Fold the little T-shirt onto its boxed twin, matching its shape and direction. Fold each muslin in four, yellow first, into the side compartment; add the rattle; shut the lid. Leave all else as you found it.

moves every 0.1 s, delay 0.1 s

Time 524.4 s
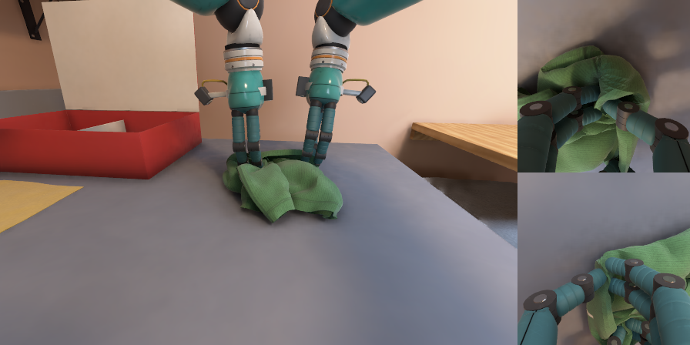C523 R530536351488598485487483402000t500494643i512509645m488509645e572465295 L503536347508600499515500599000t500506642i512491644m488493644e437456311 E508522

Lt500487493i500512495m500512495
Lt500486493
Li500512495m500512495
hold
hold
Lt500486493i500513495
hold
hold
Lt500485492i500514494m500513494
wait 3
R500499500 L499498501
R499497500501500500500 L499495501
R499495500502500500500 L499493501
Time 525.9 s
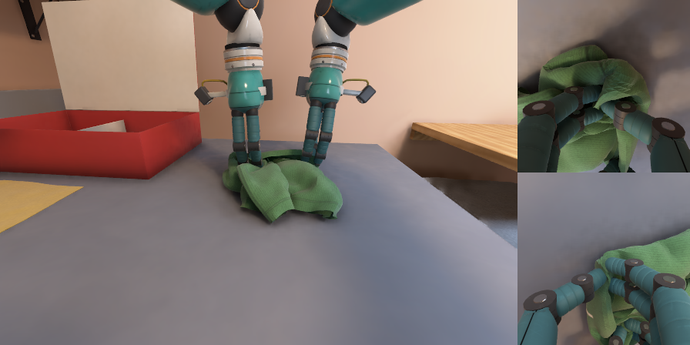C523 R530536351488598485487483402000t500494643i512509645m488509645e572465295 L502535347508600499515500599000t500506642i512491645m488493644e436456311 E508522

R500494500502500500500 L499492501
R501494499502500500500 L498491502500500499500
R500494499502500499500e503489498 L498491503
R499493500502500499500e501491499 L497491503
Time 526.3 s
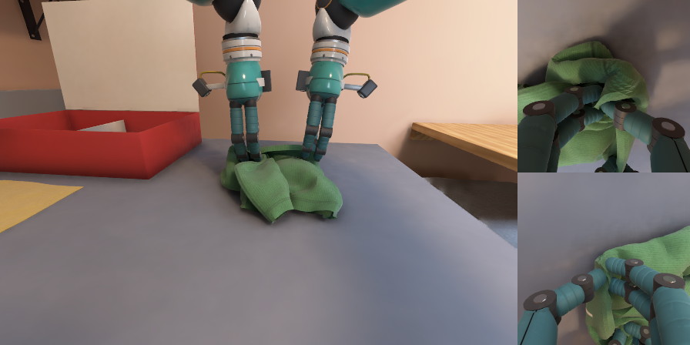C523 R530533350488599488487487402000t500494643i512509645m488509645e574462294 L502532348509600499515500599000t500506642i512491645m488493644e435454311 E508522

R499492500502501499500e503492498 L497491503
R500494499502501499500 L496492504
R500492499503500500500 L496492505500500501500
R500493499503500500500 L495493506
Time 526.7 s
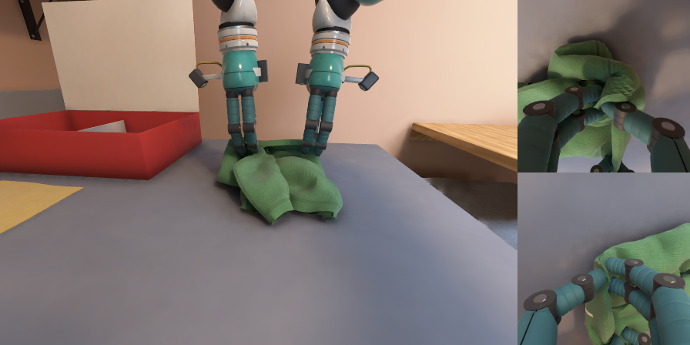C522 R527525349489599491486490401000t500494643i512509645m488509645e573453293 L497523348509600499514500599000t500506642i512491645m488493644e431447309 E508522

R500493500 L495494506
R500494500502500499500 L494494506
R499494499 L494495506500500501500
R500495499 L495496505
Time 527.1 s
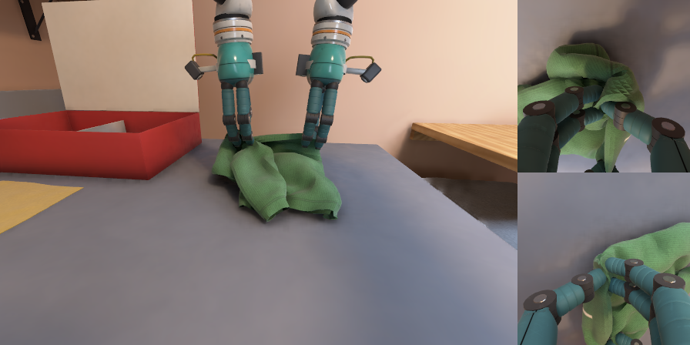C522 R527522349490599495486493401000t500494643i512509645m488509645e574450292 L494520351508600499514500599000t500506642i512492645m488493644e431447309 E508522

R500496500501500500500 L497498504
L498499503
hold
hold
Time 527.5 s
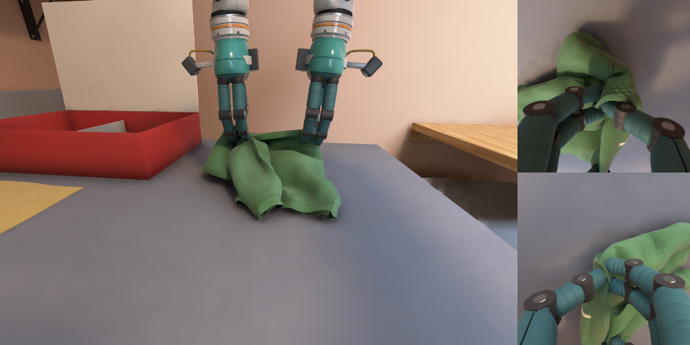C522 R526521349490599496486494401000t500494643i512509645m488509645e575450292 L493520352507600499514500599000t500506642i512492645m488493644e431447309 E508522

hold
hold
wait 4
R500496499 L500496499
R500492497501500499500 L499492499
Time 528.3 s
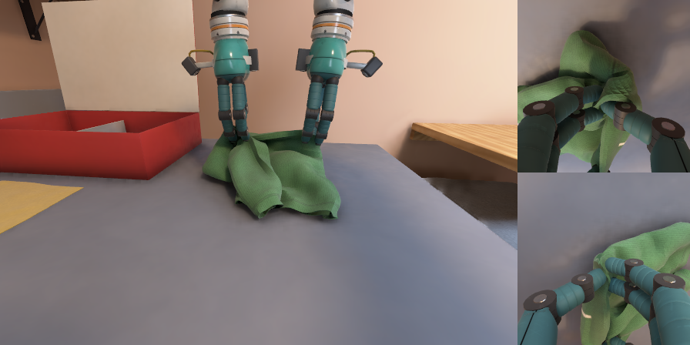C522 R526521349490599496486494401000t500494643i512509645m488509645e575449292 L493519352507600499514500599000t500506642i512492645m488493644e431446309 E508522

R500489497 L499489499
R500488496501500499500 L499488498500500501500
R500486497501500499500 L498486498
R500485496501500499500 L498485498
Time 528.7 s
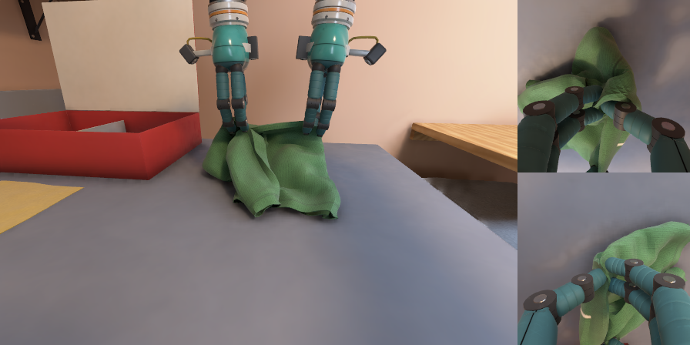C522 R526515348492600498486497401000t500494643i512509645m488509645e576446291 L493513351506600499514500599000t500506642i512492645m488493644e430444308 E508522

R499484496501500499500 L498484498
R499483496502500498500 L499484498500500501500
R500482496 L499483498
R500481497501501499500 L499481498501500501500
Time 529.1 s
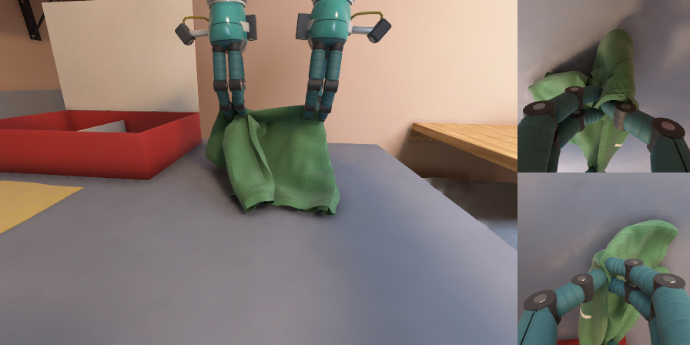C522 R526508346494600500486499401000t500494643i512509645m488509645e577441289 L492507350506600499514500599000t500506642i512492645m488493644e429440307 E508522

R500480497501501499500 L499481498e500487496
R500480497501500499500 L499481498
R500479497 L500480499
R500482497 L499482499
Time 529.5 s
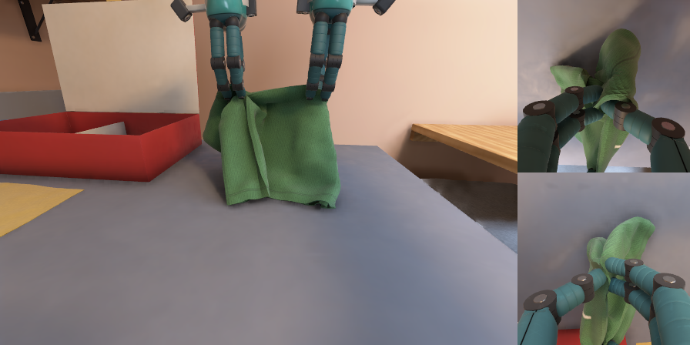C522 R526500344495600501485500401000t500494643i512509645m488509645e577436288 L492498349505600500514499599000t500506642i512492645m488493644e429436305 E508522

R500480498 L499480499
R500480498 L499480499
R500481498 L499482499
R500482499 L500483500
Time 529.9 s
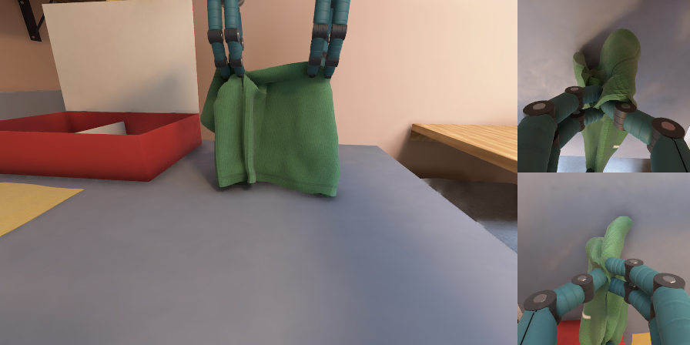C522 R526492344495600501485500401000t500494643i512509645m488509645e577433286 L492491349505600500514499599000t500506642i512492645m488493644e429433304 E508522

R500483499 L500484500
R500484499 L500485499
R500486499 L500486499
R500487499 L499487500
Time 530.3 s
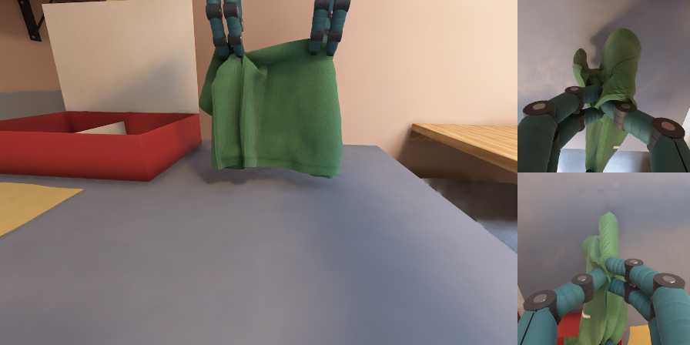C522 R526485343495600501485500401000t500494643i512509645m488509645e576430285 L492484348505600500514499599000t500506642i512492645m488493644e430430303 E508522

R500489500 L499489500
R500490500 L500491500
L500495500
R500498500 L500498500
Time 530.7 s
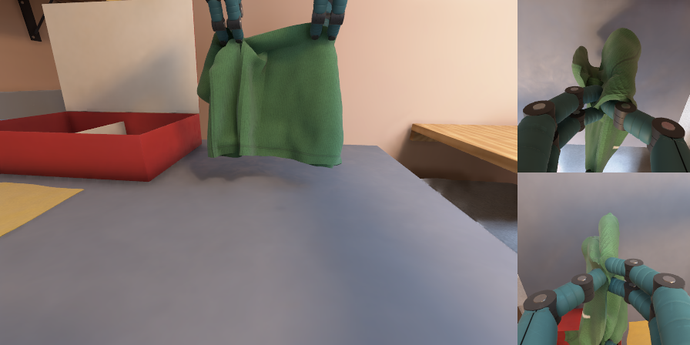C522 R526481343495600501485500401000t500494643i512509645m488509645e575428285 L492481348505600500514499599000t500506642i512492645m488493644e430429302 E508522

hold
hold
hold
hold
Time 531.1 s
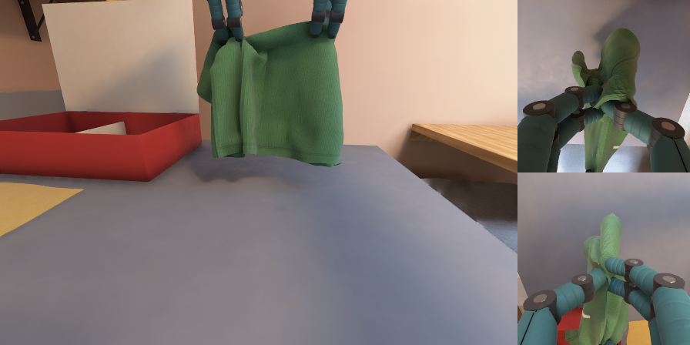C522 R526481343495600501485500401000t500494643i512509645m488509645e575428285 L491480348505600500514499599000t500506642i512492645m488493644e430429302 E508522

hold
hold
hold
hold
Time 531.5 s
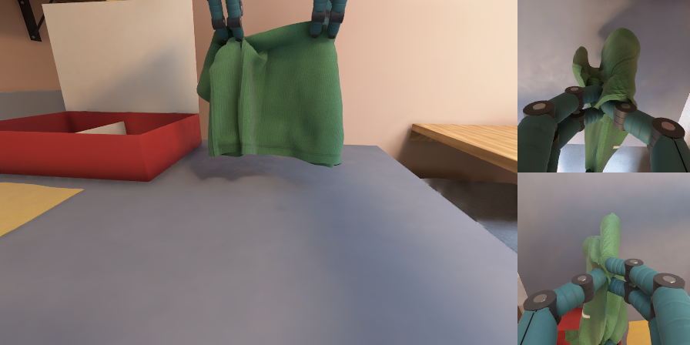C522 R526481343495600501485500401000t500494643i512509645m488509645e575428285 L491481348505600500514499599000t500506642i512492645m488493644e430429302 E508522

hold
hold
hold
hold
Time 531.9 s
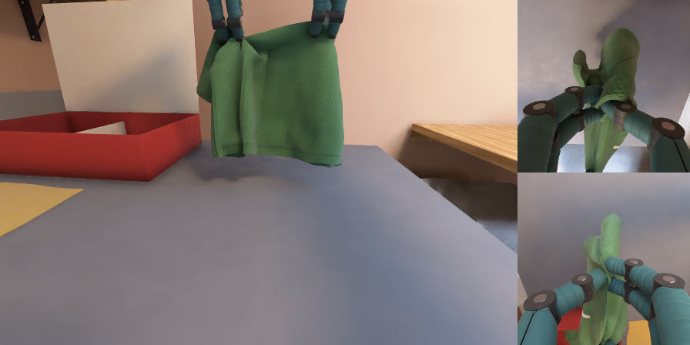C522 R526481343495600501485500401000t500494643i512509645m488509645e575428285 L491481348505600500514499599000t500506642i512492645m488493644e430429302 E508522

hold
hold
hold
hold
hold
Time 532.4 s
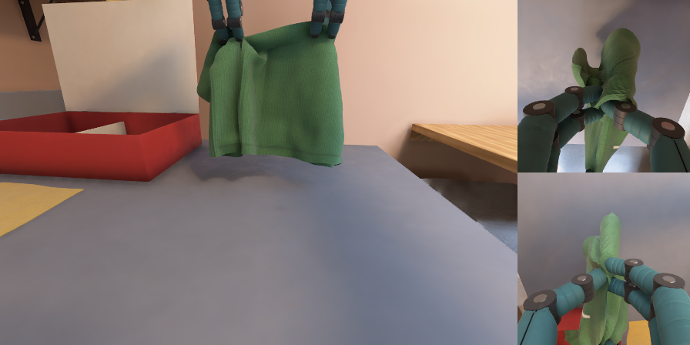C522 R526481343495600501485500401000t500494643i512509645m488509645e575428285 L491481348505600500514499599000t500506642i512492645m488493644e430429302 E508522

hold
hold
hold
hold
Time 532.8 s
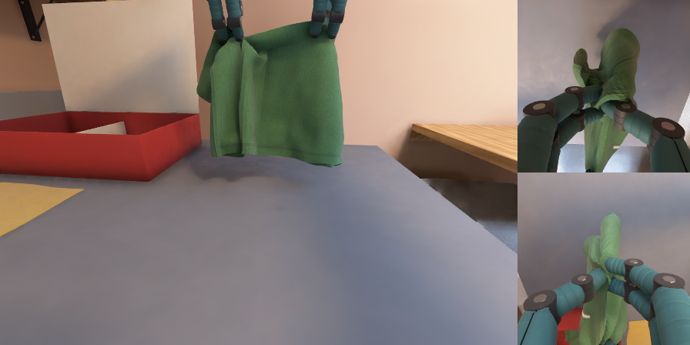C522 R526481343495600501485500401000t500494643i512509645m488509645e575428285 L491481348505600500514499599000t500506642i512492645m488493644e430429302 E508522

hold
hold
hold
hold
hold
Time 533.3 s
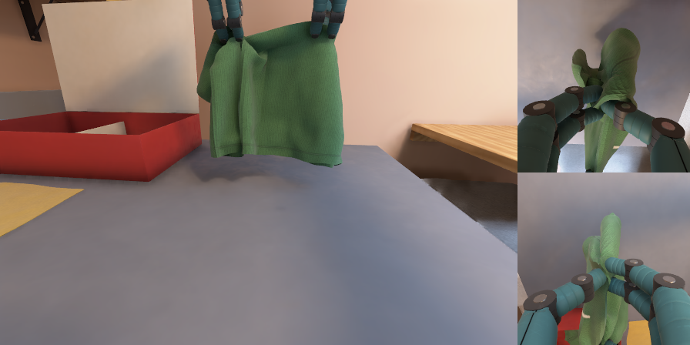C522 R526481343495600501485500401000t500494643i512509645m488509645e575428285 L491481348505600500514499599000t500506642i512492645m488493644e430429302 E508522

hold
hold
hold
hold
R501498507502500499500 L501499507502500500500
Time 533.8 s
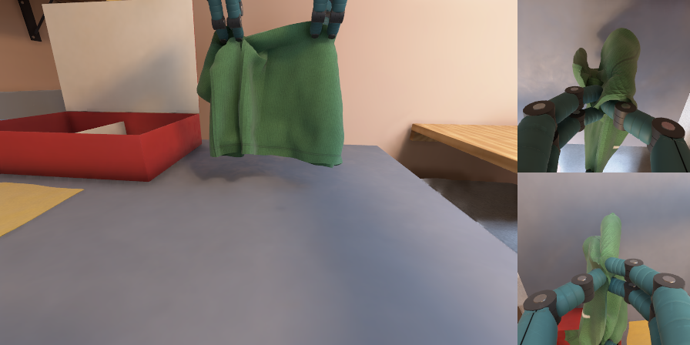C522 R526481343495600501485500401000t500494643i512509645m488509645e575428285 L491481348505600500514499599000t500506642i512492645m488493644e430429302 E508522

R502497514505500499500 L502498514505500500500
R502497519507500499500 L503498519507500499500
R503497522508500499500m500486494 L504498522508500499500
R504498525509500498500 L504499525509499499500
